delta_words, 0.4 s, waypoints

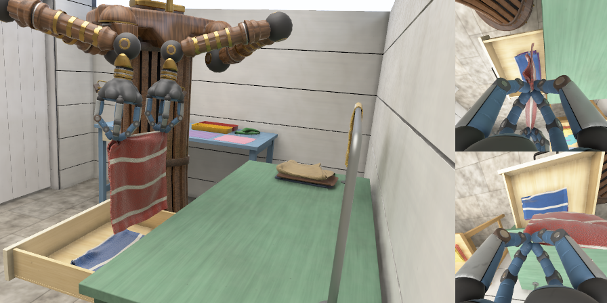R -339 226 1117, -8 99 -15, 96 12 26, 8, tips 0 -14 175, 15 0 176, -1 14 175, -9 1 174. L -229 225 1314, -8 99 -15, 96 12 27, 12, tips 0 18 176, 13 -2 174, 0 -13 176, -11 2 174. Base. Camera 1343, 2 22 98, 100 -7 0

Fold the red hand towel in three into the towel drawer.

R left 50 down 18 near 23 tipaway 0 close 8t500503498i491501495m501492496r505500497 L left 63 down 19 near 15 tipaway 0 close 11t500495497i495503498m499509495r506498497 B500500500
